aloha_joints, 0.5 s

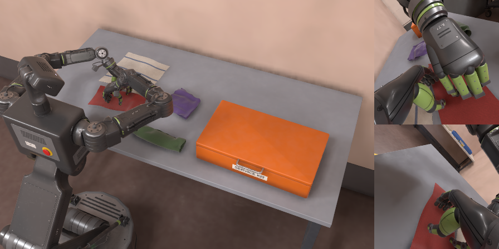R joints 86 31 -96 95 106 -50 -39, 450 -6 32, 4 0 -100, -9 100 0, 50, tips 15 14 124, 21 79 125, 4 79 125, -13 79 122, -28 82 109. L joints 83 18 -90 62 118 -63 -48, 536 0 30, -14 -3 -99, -8 100 -1, 50, tips 15 -14 124, 21 -80 125, 4 -80 125, -12 -80 122, -27 -82 110. Torso joints 333. Base. Camera -788 -1031 1562, 60 30 -74, 42 -91 -2
[1.440, 0.319, -1.573, 1.086, 2.064, -1.094, -0.842, 0.52, 0.015, -0.014, 0.124, 0.021, -0.080, 0.125, 0.004, -0.080, 0.125, -0.012, -0.080, 0.122, -0.027, -0.082, 0.110, 1.504, 0.535, -1.678, 1.664, 1.853, -0.874, -0.686, 0.52, 0.015, 0.014, 0.124, 0.021, 0.079, 0.125, 0.004, 0.079, 0.125, -0.013, 0.079, 0.122, -0.028, 0.082, 0.109, 0.333, 0.000, 0.000, 0.000]

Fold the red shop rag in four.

[1.419, 0.307, -1.598, 1.065, 2.075, -1.064, -0.872, 0.53, 0.015, -0.014, 0.124, 0.021, -0.080, 0.125, 0.004, -0.080, 0.125, -0.012, -0.080, 0.122, -0.027, -0.082, 0.110, 1.481, 0.520, -1.712, 1.642, 1.855, -0.829, -0.724, 0.52, 0.015, 0.014, 0.124, 0.021, 0.079, 0.125, 0.004, 0.079, 0.125, -0.013, 0.080, 0.122, -0.028, 0.081, 0.109, 0.334, 0.000, 0.000, 0.000]
